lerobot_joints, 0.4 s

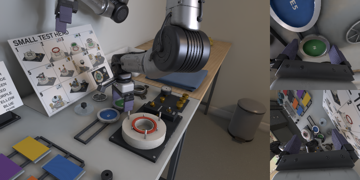R joints 18 10 -43 114 41 -90 35, 375 42 315, 3 54 -84, 37 -79 -50, 94. L joints 0 28 -71 97 9 -70 93, 156 110 22, 0 0 -100, 40 -92 0, 94. Torso joints 671. Base. Camera 204 797 464, -13 -87 -49, -99 11 6
{"right_j1.pos": 17.6, "right_j2.pos": 10.2, "right_j3.pos": -43.4, "right_j4.pos": 113.8, "right_j5.pos": 40.6, "right_j6.pos": -90.5, "right_j7.pos": 35.2, "right_grip.pos": 100, "left_j1.pos": -0.4, "left_j2.pos": 28.1, "left_j3.pos": -70.5, "left_j4.pos": 96.6, "left_j5.pos": 9.3, "left_j6.pos": -70.1, "left_j7.pos": 93.2, "left_grip.pos": 100, "t1.pos": 671.2, "forward.pos": 0.0, "left.pos": 0.0, "turn_left.pos": 0.0}

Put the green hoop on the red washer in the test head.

{"right_j1.pos": 17.6, "right_j2.pos": 10.2, "right_j3.pos": -43.4, "right_j4.pos": 113.8, "right_j5.pos": 40.6, "right_j6.pos": -90.5, "right_j7.pos": 35.2, "right_grip.pos": 100, "left_j1.pos": -0.4, "left_j2.pos": 28.1, "left_j3.pos": -70.5, "left_j4.pos": 96.6, "left_j5.pos": 9.3, "left_j6.pos": -70.1, "left_j7.pos": 93.2, "left_grip.pos": 81, "t1.pos": 671.2, "forward.pos": -0.1, "left.pos": -0.1, "turn_left.pos": 0.0}
